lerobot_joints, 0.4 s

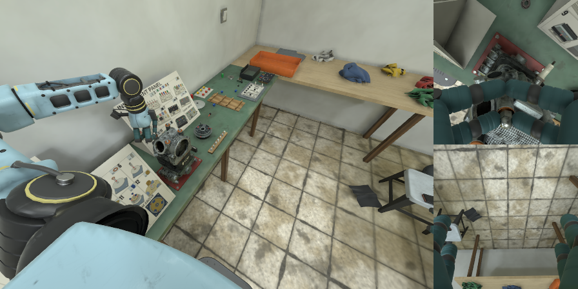R joints -13 92 31 128 90 -87 -51, 419 -341 1137, 34 0 -94, 0 100 0, 112, tips 19 -66 131, 19 66 131, -19 66 131, -19 -66 131. L joints 53 103 -61 112 95 -80 -134, 349 479 1021, 0 0 -100, 82 57 0, 0, tips 19 6 109, 19 -7 109, -19 -12 110, -19 14 109. Torso joints 768. Base. Head 31 49. Camera 118 40 1465, 56 34 -75, 52 -85 0
{"right_j1.pos": -13.3, "right_j2.pos": 91.6, "right_j3.pos": 30.9, "right_j4.pos": 128.1, "right_j5.pos": 89.8, "right_j6.pos": -87.3, "right_j7.pos": -51.0, "right_grip.pos": 100, "right_thumb_x.pos": 18.6, "right_thumb_y.pos": -66.0, "right_thumb_z.pos": 131.1, "right_index_x.pos": 18.6, "right_index_y.pos": 66.0, "right_index_z.pos": 131.1, "right_middle_x.pos": -18.6, "right_middle_y.pos": 66.0, "right_middle_z.pos": 131.1, "right_ring_x.pos": -18.6, "right_ring_y.pos": -66.0, "right_ring_z.pos": 131.1, "left_j1.pos": 52.9, "left_j2.pos": 103.2, "left_j3.pos": -60.8, "left_j4.pos": 112.3, "left_j5.pos": 94.7, "left_j6.pos": -80.3, "left_j7.pos": -134.2, "left_grip.pos": 0, "left_thumb_x.pos": 18.5, "left_thumb_y.pos": 6.1, "left_thumb_z.pos": 108.8, "left_index_x.pos": 18.6, "left_index_y.pos": -7.1, "left_index_z.pos": 108.6, "left_middle_x.pos": -18.6, "left_middle_y.pos": -12.1, "left_middle_z.pos": 109.5, "left_ring_x.pos": -18.6, "left_ring_y.pos": 13.6, "left_ring_z.pos": 109.3, "t1.pos": 767.6, "forward.pos": 0.0, "left.pos": 0.0, "turn_left.pos": 0.0, "pan.pos": 31.4, "tilt.pos": 48.7}

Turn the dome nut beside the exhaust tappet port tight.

{"right_j1.pos": -13.4, "right_j2.pos": 91.9, "right_j3.pos": 30.9, "right_j4.pos": 128.0, "right_j5.pos": 89.9, "right_j6.pos": -87.1, "right_j7.pos": -50.9, "right_grip.pos": 100, "right_thumb_x.pos": 18.6, "right_thumb_y.pos": -65.8, "right_thumb_z.pos": 131.2, "right_index_x.pos": 18.6, "right_index_y.pos": 65.7, "right_index_z.pos": 131.2, "right_middle_x.pos": -18.6, "right_middle_y.pos": 65.7, "right_middle_z.pos": 131.2, "right_ring_x.pos": -18.6, "right_ring_y.pos": -65.7, "right_ring_z.pos": 131.2, "left_j1.pos": 52.8, "left_j2.pos": 102.6, "left_j3.pos": -60.5, "left_j4.pos": 111.4, "left_j5.pos": 94.5, "left_j6.pos": -80.7, "left_j7.pos": -141.2, "left_grip.pos": 0, "left_thumb_x.pos": 18.5, "left_thumb_y.pos": 5.8, "left_thumb_z.pos": 108.4, "left_index_x.pos": 18.6, "left_index_y.pos": -5.1, "left_index_z.pos": 107.4, "left_middle_x.pos": -18.6, "left_middle_y.pos": -8.0, "left_middle_z.pos": 107.3, "left_ring_x.pos": -18.6, "left_ring_y.pos": 11.6, "left_ring_z.pos": 107.3, "t1.pos": 767.6, "forward.pos": 0.0, "left.pos": 0.1, "turn_left.pos": 0.0, "pan.pos": 31.4, "tilt.pos": 48.7}
